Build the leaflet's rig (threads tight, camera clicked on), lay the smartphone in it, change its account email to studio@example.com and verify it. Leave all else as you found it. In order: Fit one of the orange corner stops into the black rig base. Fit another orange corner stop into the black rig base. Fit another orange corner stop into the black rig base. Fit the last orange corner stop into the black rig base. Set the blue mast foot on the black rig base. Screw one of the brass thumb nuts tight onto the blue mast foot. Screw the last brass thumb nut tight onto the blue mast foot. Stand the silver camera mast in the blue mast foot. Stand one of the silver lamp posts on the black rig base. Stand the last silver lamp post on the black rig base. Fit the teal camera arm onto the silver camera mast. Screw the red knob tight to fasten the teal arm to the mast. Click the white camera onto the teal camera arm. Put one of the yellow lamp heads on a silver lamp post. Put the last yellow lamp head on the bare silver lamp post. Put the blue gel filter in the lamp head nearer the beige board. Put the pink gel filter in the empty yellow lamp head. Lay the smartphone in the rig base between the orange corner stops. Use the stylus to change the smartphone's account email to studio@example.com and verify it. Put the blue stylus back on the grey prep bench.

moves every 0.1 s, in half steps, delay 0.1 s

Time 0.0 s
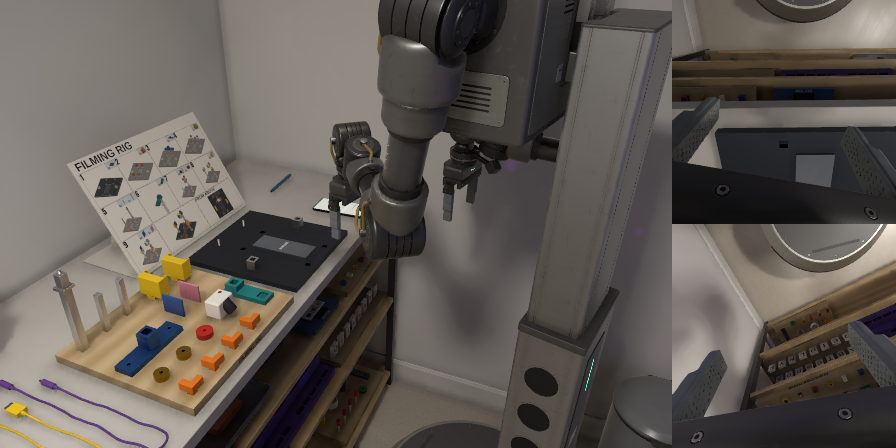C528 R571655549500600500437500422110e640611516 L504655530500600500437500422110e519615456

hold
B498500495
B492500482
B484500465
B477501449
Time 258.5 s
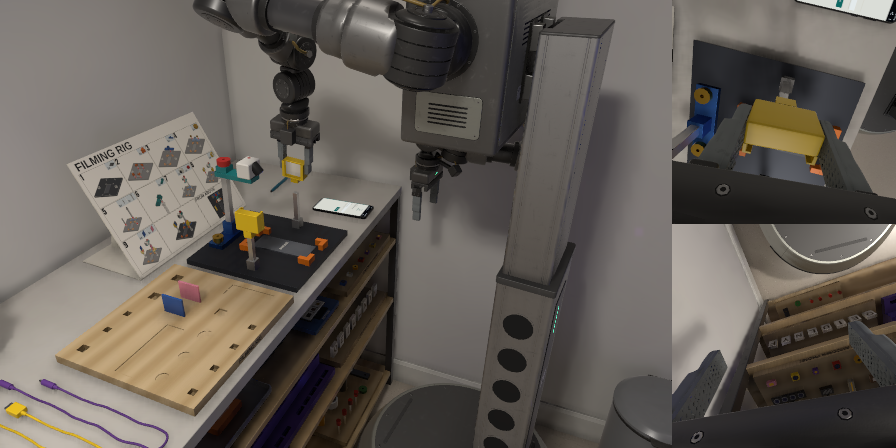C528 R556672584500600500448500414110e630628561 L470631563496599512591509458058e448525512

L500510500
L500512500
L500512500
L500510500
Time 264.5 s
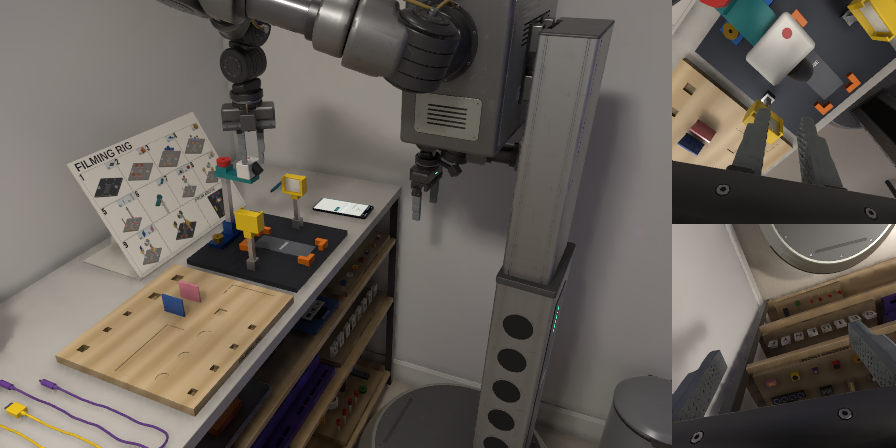C528 R556672584500600500448500414110e630628560 L448615531500600501599500515026e438514480

L442548408500456500500
L442550408499454501500
L442550408499454501500e490554409
L442550408500456500500e496556407
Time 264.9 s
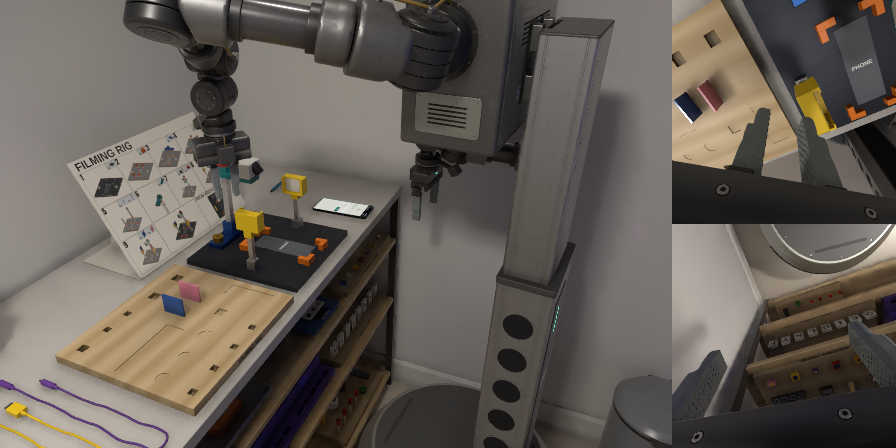C528 R556672584500600500448500414110e630628560 L435626511500600500589500547026e434522462

L442548408500456500500e503548417
L442548408500454500500e509554420
L442550408499454501500
L442550408499456501500
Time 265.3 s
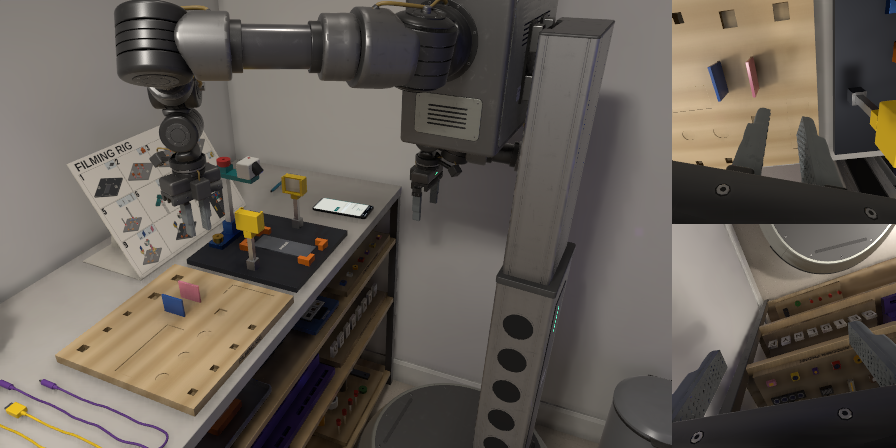C528 R556672584500600500448500414110e630628560 L423636491501600500568499573026e434534443

L448552417501460501500
L457556433501466501500
L470558454499476501500
L485554478499488501500
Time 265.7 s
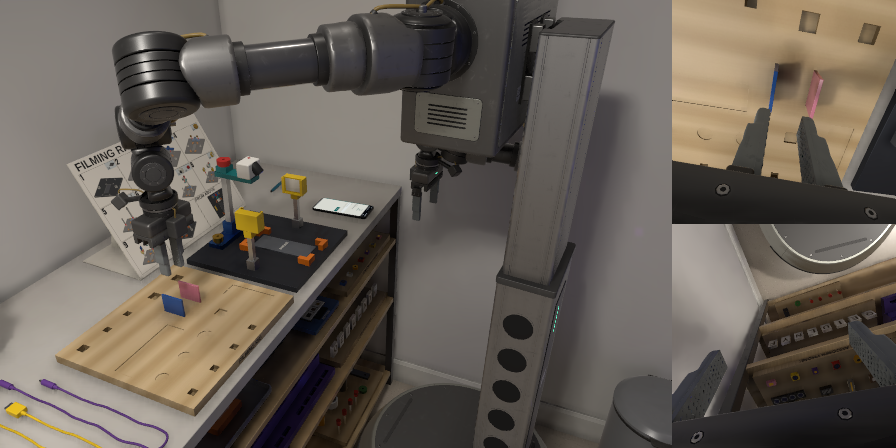C528 R556672584500600500448500414110e630628560 L413648475500600500545500589026e437542432

L496540496
L500520500
hold
hold
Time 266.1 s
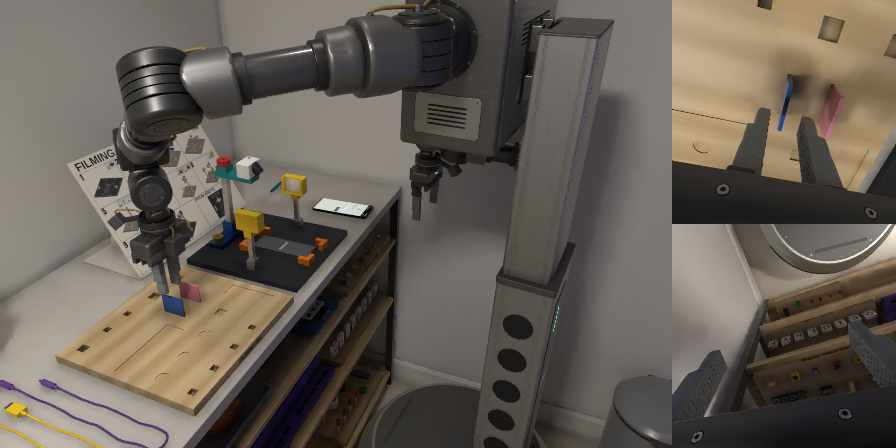C528 R556672584500600500448500414110e630628561 L412655473500600500543500590026e437547433

hold
L499520501
L500538500500502500500
L501542501
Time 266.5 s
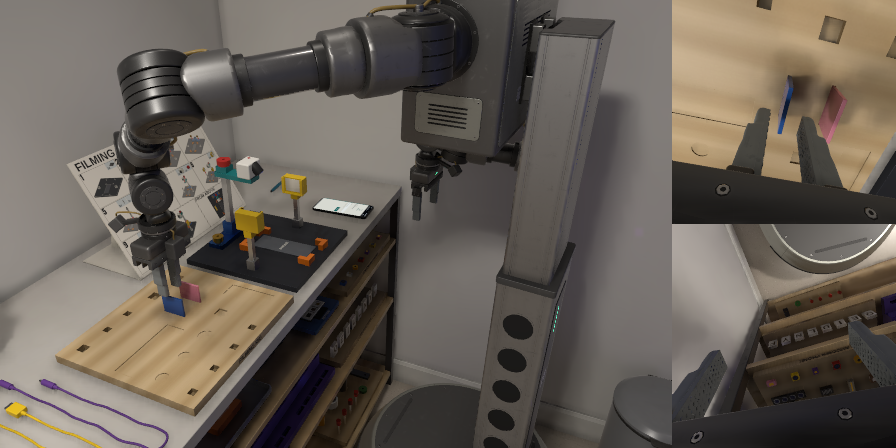C528 R556672584500600500448500414110e630628561 L411658473500600500543500590026e437548433

L500536500e501532507
L501522499
L501508499
hold
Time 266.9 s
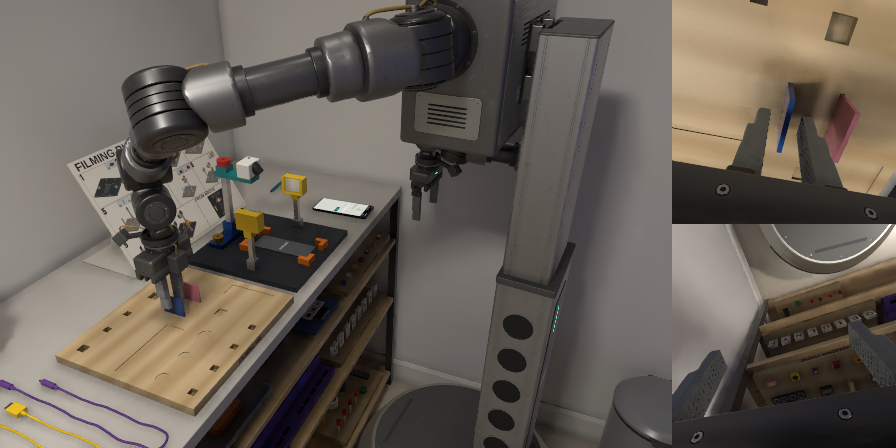C528 R556672584500600500448500414110e630628561 L412664473500600500544500590026e437554435

L501500501500500500474
hold
L500500500
hold
hold
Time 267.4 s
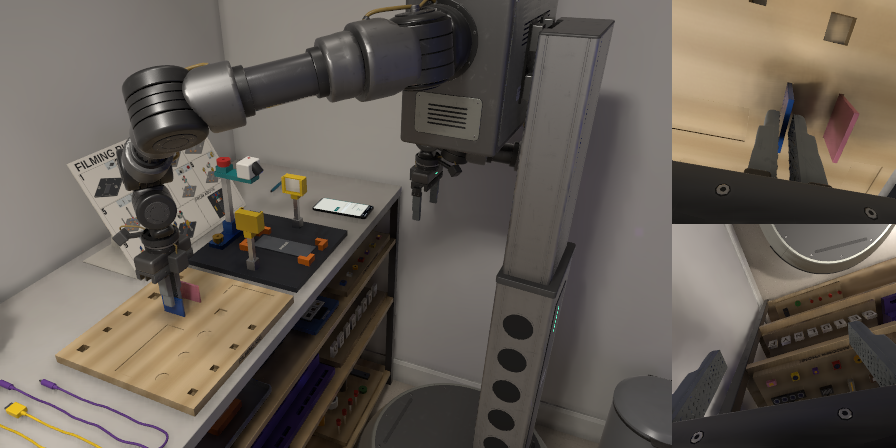C528 R556672584500600500448500414110e630628561 L412664473500600500544500590005e437554435

hold
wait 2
L500480500
L503460500
L506444506
